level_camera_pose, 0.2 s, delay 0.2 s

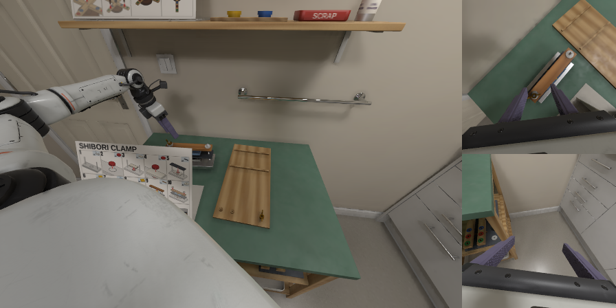R 483 584 -81, 38 71 60, 85 0 -53, 128. L -276 403 598, 21 95 21, 70 0 -71, 62. Base. Head 42 42. Camera 1374, 0 67 74, 100 0 0
R621646230538571560585500447128 L431601399521595521570500429062 B500500500 E500500

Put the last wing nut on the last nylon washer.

L453599395524596517557500418062
